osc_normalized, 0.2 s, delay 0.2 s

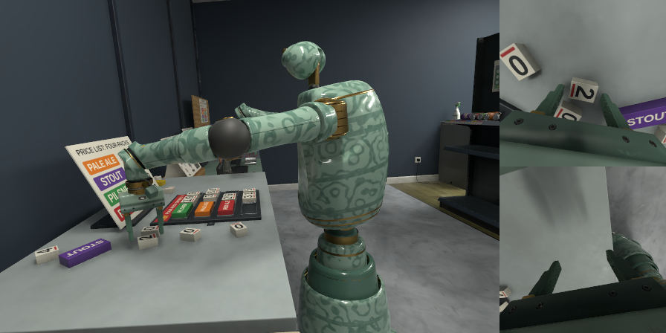R 397 -389 999, 0 0 -100, -99 -11 0, 85. L 594 348 888, 1 -1 -100, 84 55 0, 68. Base. Camera 206 1041 1188, 12 -98 -18, -99 -11 -7

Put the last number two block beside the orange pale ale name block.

[0.000, 0.000, 0.000, 0.000, 0.000, 0.000, -0.54, 0.000, 0.000, -0.028, 0.000, 0.000, 0.000, -0.23, 0.000, 0.000, 0.000]
